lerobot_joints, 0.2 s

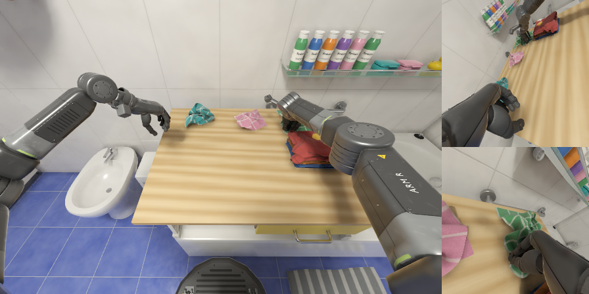R joints 83 18 -99 30 59 -59 71, 715 -319 835, 0 0 -100, 73 -69 0, 0, tips 14 47 124, 22 49 125, 5 47 125, -13 47 122, -28 50 109. L joints 71 50 -56 91 85 -70 -15, 544 226 973, 0 0 -100, -65 76 0, 24, tips 15 -28 125, 21 -66 125, 4 -66 125, -12 -67 121, -28 -69 109. Torso joints 283. Base. Head 0 45. Camera 97 1 1373, 67 0 -74, 0 -100 0
{"right_j1.pos": 82.7, "right_j2.pos": 17.7, "right_j3.pos": -99.1, "right_j4.pos": 30.5, "right_j5.pos": 59.4, "right_j6.pos": -58.5, "right_j7.pos": 71.1, "right_grip.pos": 0, "right_thumb_x.pos": 13.8, "right_thumb_y.pos": 47.4, "right_thumb_z.pos": 123.9, "right_index_x.pos": 21.8, "right_index_y.pos": 49.4, "right_index_z.pos": 125.4, "right_middle_x.pos": 4.9, "right_middle_y.pos": 46.7, "right_middle_z.pos": 125.2, "right_ring_x.pos": -12.8, "right_ring_y.pos": 47.0, "right_ring_z.pos": 121.7, "right_little_x.pos": -27.9, "right_little_y.pos": 49.6, "right_little_z.pos": 109.1, "left_j1.pos": 70.7, "left_j2.pos": 50.1, "left_j3.pos": -56.3, "left_j4.pos": 90.8, "left_j5.pos": 85.1, "left_j6.pos": -70.3, "left_j7.pos": -15.1, "left_grip.pos": 25, "left_thumb_x.pos": 15.0, "left_thumb_y.pos": -27.7, "left_thumb_z.pos": 124.6, "left_index_x.pos": 21.2, "left_index_y.pos": -66.1, "left_index_z.pos": 125.1, "left_middle_x.pos": 4.2, "left_middle_y.pos": -66.5, "left_middle_z.pos": 125.3, "left_ring_x.pos": -12.4, "left_ring_y.pos": -66.9, "left_ring_z.pos": 121.3, "left_little_x.pos": -27.6, "left_little_y.pos": -68.9, "left_little_z.pos": 109.2, "t1.pos": 283.4, "forward.pos": 0.0, "left.pos": 0.0, "turn_left.pos": 0.0, "pan.pos": 0.1, "tilt.pos": 44.9}

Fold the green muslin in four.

{"right_j1.pos": 83.4, "right_j2.pos": 18.7, "right_j3.pos": -99.0, "right_j4.pos": 32.6, "right_j5.pos": 59.1, "right_j6.pos": -59.6, "right_j7.pos": 71.7, "right_grip.pos": 0, "right_thumb_x.pos": 20.4, "right_thumb_y.pos": 85.2, "right_thumb_z.pos": 100.9, "right_index_x.pos": 18.2, "right_index_y.pos": 24.7, "right_index_z.pos": 112.1, "right_middle_x.pos": 4.9, "right_middle_y.pos": 35.3, "right_middle_z.pos": 118.7, "right_ring_x.pos": -12.8, "right_ring_y.pos": 47.1, "right_ring_z.pos": 121.7, "right_little_x.pos": -27.7, "right_little_y.pos": 49.9, "right_little_z.pos": 109.3, "left_j1.pos": 70.7, "left_j2.pos": 50.2, "left_j3.pos": -56.2, "left_j4.pos": 91.0, "left_j5.pos": 85.1, "left_j6.pos": -70.3, "left_j7.pos": -15.0, "left_grip.pos": 25, "left_thumb_x.pos": 15.2, "left_thumb_y.pos": -26.8, "left_thumb_z.pos": 124.5, "left_index_x.pos": 21.2, "left_index_y.pos": -65.8, "left_index_z.pos": 125.9, "left_middle_x.pos": 4.2, "left_middle_y.pos": -66.6, "left_middle_z.pos": 125.3, "left_ring_x.pos": -12.4, "left_ring_y.pos": -67.0, "left_ring_z.pos": 121.3, "left_little_x.pos": -27.5, "left_little_y.pos": -69.0, "left_little_z.pos": 109.1, "t1.pos": 283.4, "forward.pos": 0.0, "left.pos": 0.0, "turn_left.pos": 0.0, "pan.pos": 0.1, "tilt.pos": 44.9}
